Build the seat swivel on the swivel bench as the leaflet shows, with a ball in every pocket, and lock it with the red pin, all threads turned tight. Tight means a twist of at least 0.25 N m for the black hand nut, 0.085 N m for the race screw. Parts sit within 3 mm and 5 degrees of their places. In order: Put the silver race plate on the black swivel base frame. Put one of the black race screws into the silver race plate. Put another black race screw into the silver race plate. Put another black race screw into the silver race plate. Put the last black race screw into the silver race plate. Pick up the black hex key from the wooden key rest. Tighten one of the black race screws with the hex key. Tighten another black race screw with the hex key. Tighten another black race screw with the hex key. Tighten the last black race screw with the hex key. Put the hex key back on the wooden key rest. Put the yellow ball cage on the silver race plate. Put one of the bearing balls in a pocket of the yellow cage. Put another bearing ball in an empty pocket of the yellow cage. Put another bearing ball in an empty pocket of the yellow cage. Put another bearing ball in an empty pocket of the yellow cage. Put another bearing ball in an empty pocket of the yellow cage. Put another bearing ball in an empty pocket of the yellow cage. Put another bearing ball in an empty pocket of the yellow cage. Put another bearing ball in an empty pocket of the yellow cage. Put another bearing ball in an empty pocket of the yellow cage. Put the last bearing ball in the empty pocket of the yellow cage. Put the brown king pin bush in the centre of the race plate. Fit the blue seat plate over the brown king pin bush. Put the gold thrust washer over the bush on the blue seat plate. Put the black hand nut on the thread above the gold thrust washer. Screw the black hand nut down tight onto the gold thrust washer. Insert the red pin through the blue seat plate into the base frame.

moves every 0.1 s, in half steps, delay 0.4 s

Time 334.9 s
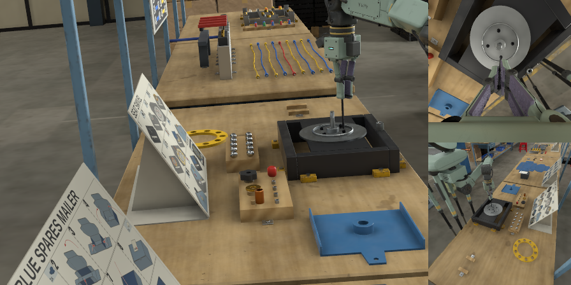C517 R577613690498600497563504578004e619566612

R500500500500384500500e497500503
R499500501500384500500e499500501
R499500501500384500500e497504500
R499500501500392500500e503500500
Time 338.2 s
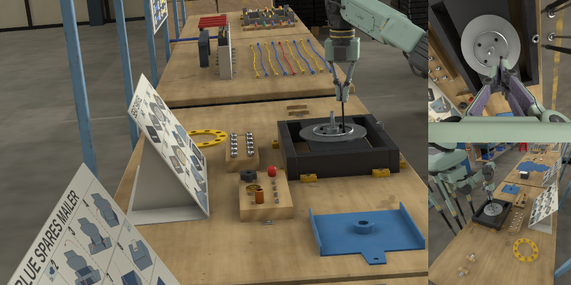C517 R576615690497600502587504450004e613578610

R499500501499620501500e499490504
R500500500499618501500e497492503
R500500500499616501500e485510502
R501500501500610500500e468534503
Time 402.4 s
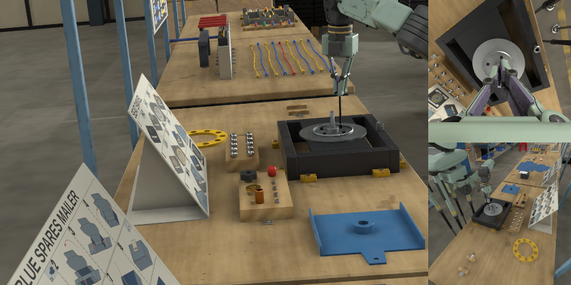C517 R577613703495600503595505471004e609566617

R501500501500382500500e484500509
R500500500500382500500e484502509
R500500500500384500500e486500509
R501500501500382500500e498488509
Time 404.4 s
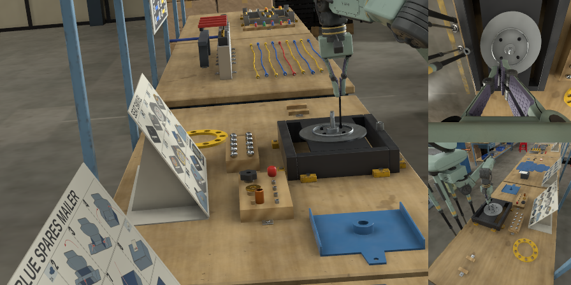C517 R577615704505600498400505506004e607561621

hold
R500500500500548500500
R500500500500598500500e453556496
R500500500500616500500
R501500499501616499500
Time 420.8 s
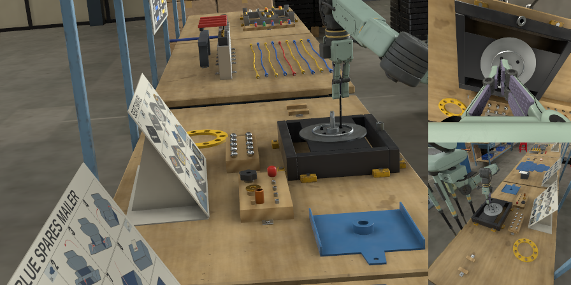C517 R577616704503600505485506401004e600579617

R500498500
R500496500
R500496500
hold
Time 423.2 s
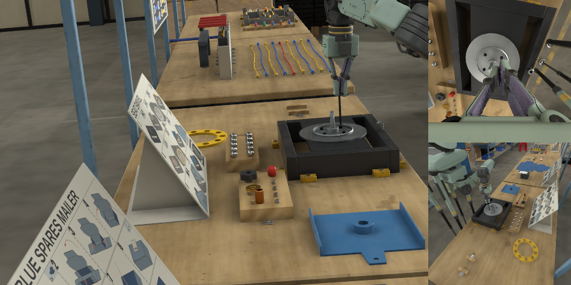C517 R577614703495600500593505536004e607566618

R500500500500384500500e491494510
R501500501500384500500e492496509
R501500501500384500500e492500506
R500500500500384500500e490506505
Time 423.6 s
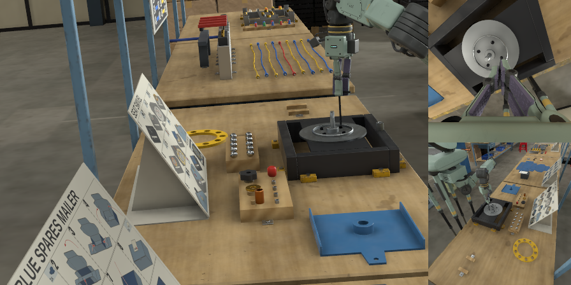C517 R577614703497600496533505594004e605565620

R499500501500382500500e490508502
R499500501500382500500e507490501
R500498500500384500500e514488499
R500498500500392500500e523480499
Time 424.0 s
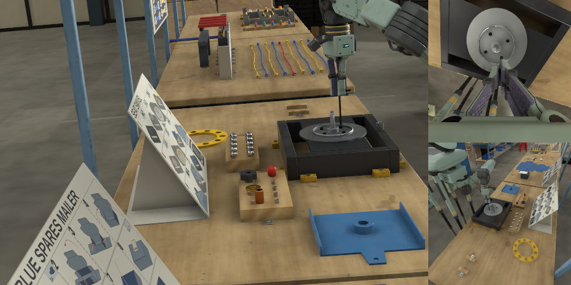C517 R577614703502600495439505579004e603565621

R500502500500432500500
R500502500500476500500
R500502500
R500504500
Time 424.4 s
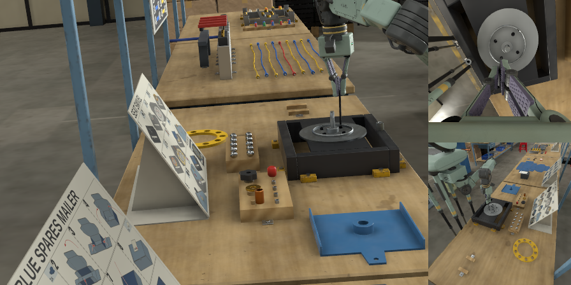C517 R577614704505600497402505517004e606563621

R500508500
R500508500
hold
hold
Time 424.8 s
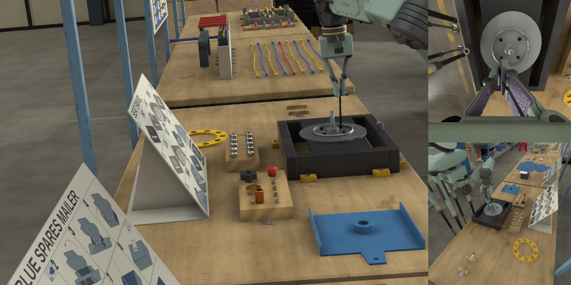C517 R577615704505600498400505506004e607561621

hold
R500500500500546500500
R500500500500594500500e453554498
R500500500500612500500
R500500500501612499500
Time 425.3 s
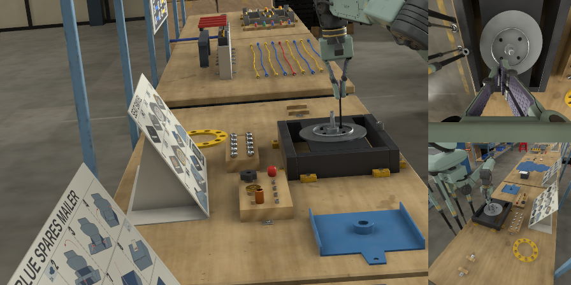C517 R577616704505600498400505507004e607562621

R500500500501612499500e476536503
R500502500500610500500e497506500
R501502499500612500500e508494497
R501502499500612500500e505504494
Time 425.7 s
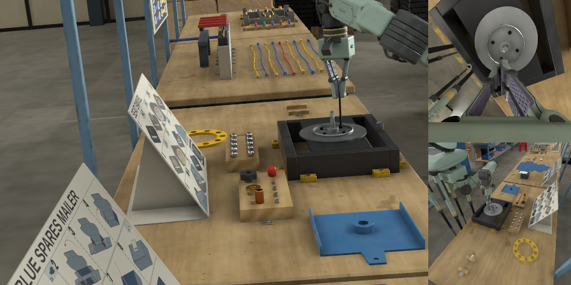C517 R577616703502600495433505574004e597574621

R500500500500614500500e505506494
R499500499499612499500e507504493
R499500499500612500500e511504491
R499500499500612500500e513504488
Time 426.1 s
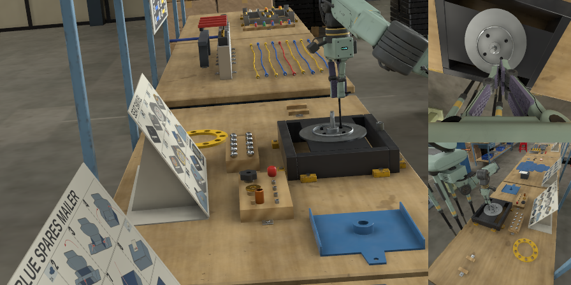C517 R577616703498600495500505600004e597575620

R500500500500614500500e514502491
R500500500499614499500e505510491
R500500500499612499500e502512491
R499500499500610500500e508504494
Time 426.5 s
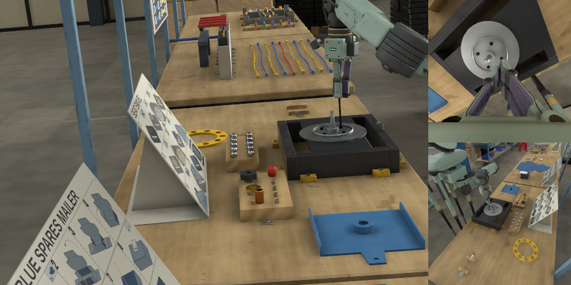C517 R577616703495600498574505567004e600576618

R499500499500612500500e505506494
R499500501500612500500e500508497
R499500501499614501500e496506502
R500500500499608501500e499500501
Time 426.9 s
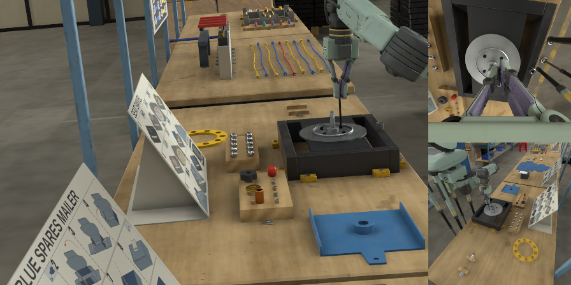C517 R577616703495600502599505489004e601578617

R500500500499580501500e497502500
R500500500500554500500e493508502
R499500501500540500500e497498503
R500500500500538500500e504490501
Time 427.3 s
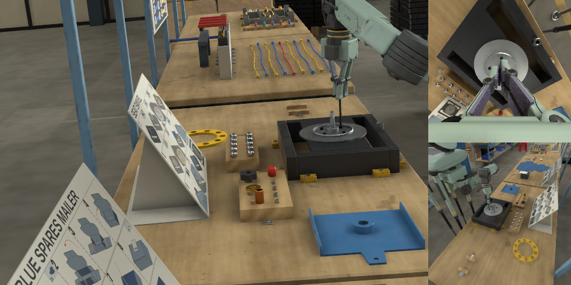C517 R577616703498600506558505419004e601579616

R500500500499536501500e501496499
R500500500499536501500e501492501
R500500500500538500500e504488501
R500500500500536500500
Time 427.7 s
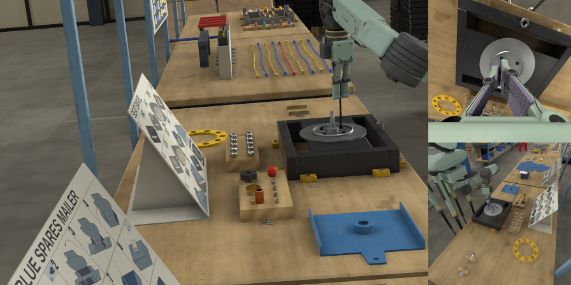C517 R577616703501600506517505402004e601579616

R500500500500536500500e490512502
R500500500500536500500e495504503
R500500500500528500500e501494501
R500500500500490500500e500502500
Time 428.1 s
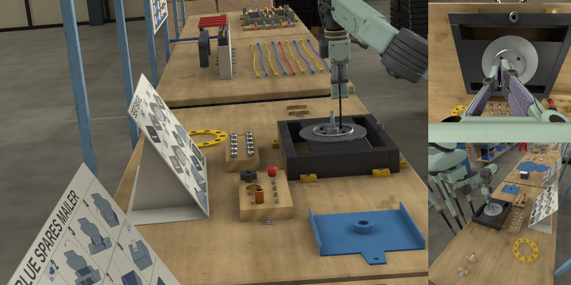C517 R577616704502600505490505401004e600578617

hold
hold
hold
hold
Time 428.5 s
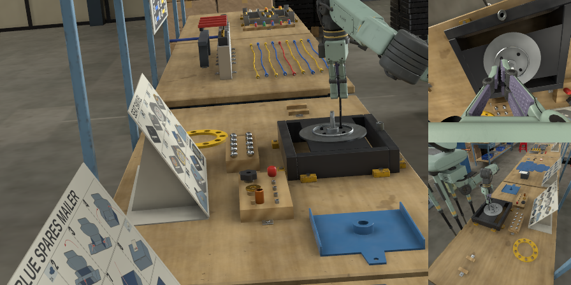C517 R577616704503600505477506403004e600579617

R500500500500494500500
R500498500500490500500
R500496500
R500496500500498500500
hold
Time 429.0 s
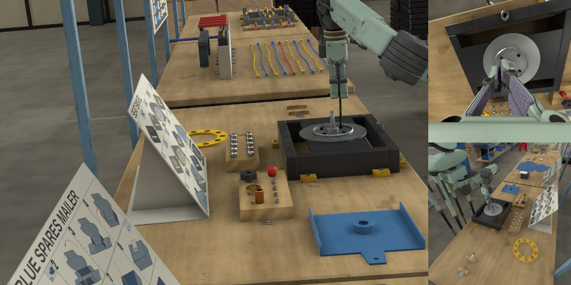C517 R577616704503600505481506402004e600579617

hold
R500492500
R500482500
R500472503
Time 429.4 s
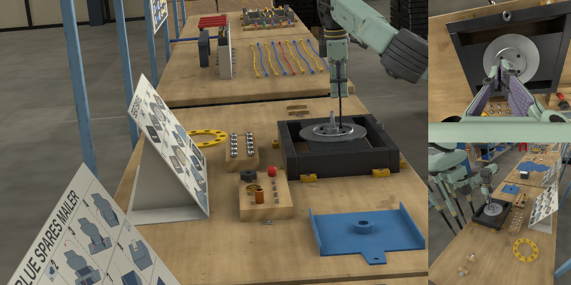C517 R577615704503600505485505401004e600578617

R499470513
R494478546499496501500
R490490583499494501500
R489508608497494500500
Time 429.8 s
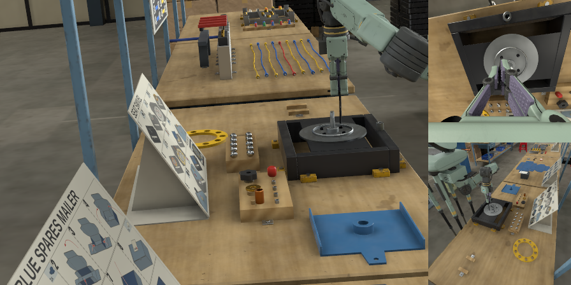C517 R577612704503600505485506401004e600577618

R487518620499494501500e418480598
R487524620501492501500e419496602
R486526624501492501500e417516611
R486526627500492503500e427514620
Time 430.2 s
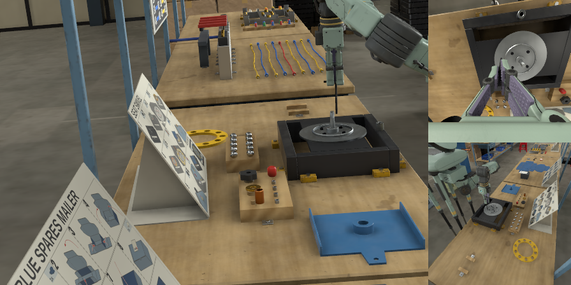C517 R575609720503600503488503401004e590568631

R486526624500494503500
R487524625500494503500e457508623
R487524620500492503500e461528621
R486526621501492501500e473526621
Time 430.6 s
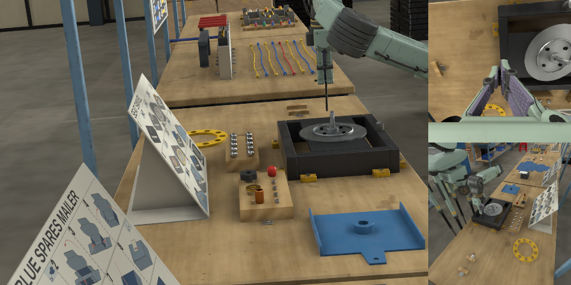C517 R572615746502600502494502400004e573569655

R486526624501492501500e487516620
R487526625500492503500
R486526624500494503500
R485526616500494503500
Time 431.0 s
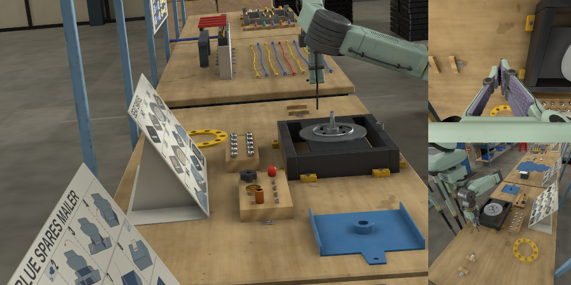C517 R569620773501600501499501400004e565572683

R489524600500494503500
R493526568
R495530533501498501500
R496528513
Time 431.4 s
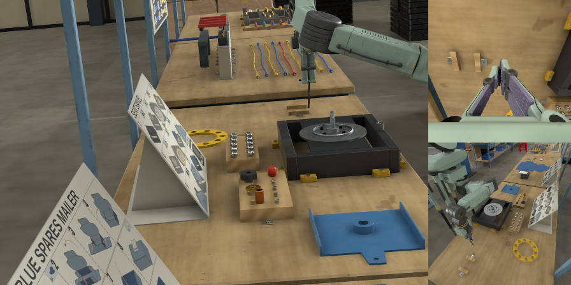C517 R566625799501600499504499400004e566575710

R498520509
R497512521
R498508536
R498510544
